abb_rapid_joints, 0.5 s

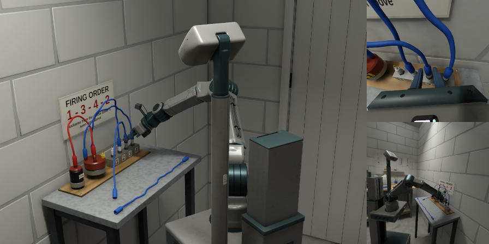R joints 33 47 49 91 15 17 -63, 739 111 106, 55 55 -63, 70 -72 -2, 25. Torso joints 453. Base. Camera -1043 820 850, 82 -47 -33, -50 -87 -2
MoveAbsJ [33.0,46.8,48.7,91.5,15.2,17.3,-63.3], vmax, fine, tool0;
g_MoveTo 24.7;
Set_torso [453.0];
Set_base [0.0,0.0,0.0];

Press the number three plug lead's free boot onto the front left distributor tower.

MoveAbsJ [37.7,35.1,49.0,103.0,19.4,19.5,-55.7], vmax, fine, tool0;
Set_base [0.0,0.0,-0.1];
